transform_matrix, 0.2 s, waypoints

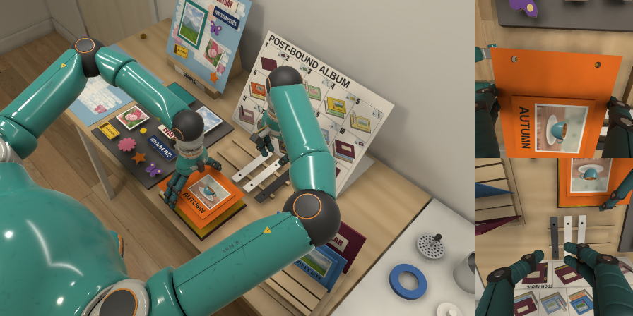R 578 -133 172, 1 1 -100, 7 100 1, 30, tips 0 -24 146, 12 23 147, -12 23 147. L 435 17 45, -2 0 -100, 100 -8 -2, 126, tips 0 84 140, 12 -84 140, -12 -84 140. Base. Camera 46 -483 963, 46 41 -79, 67 -74 1
right matrix: -0.998 0.067 0.008 0.578 0.067 0.998 0.007 -0.133 -0.007 0.008 -1.000 0.172; gripper: 0.030; thumb: 0.000 -0.024 0.146; index: 0.012 0.023 0.147; middle: -0.012 0.023 0.147
left matrix: 0.084 0.996 -0.018 0.435 0.996 -0.084 -0.002 0.017 -0.004 -0.017 -1.000 0.045; gripper: 0.126; thumb: 0.000 0.084 0.140; index: 0.012 -0.084 0.140; middle: -0.012 -0.084 0.140
base: 0.000 0.000 0.000

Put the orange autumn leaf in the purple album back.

right matrix: -0.998 0.066 0.007 0.578 0.067 0.998 0.008 -0.134 -0.007 0.008 -1.000 0.172; index: 0.012 0.023 0.146; middle: -0.012 0.023 0.146
left matrix: 0.091 0.996 -0.013 0.436 0.996 -0.091 0.003 0.017 0.002 -0.013 -1.000 0.041; thumb: 0.000 0.057 0.149; index: 0.012 -0.061 0.149; middle: -0.012 -0.063 0.148
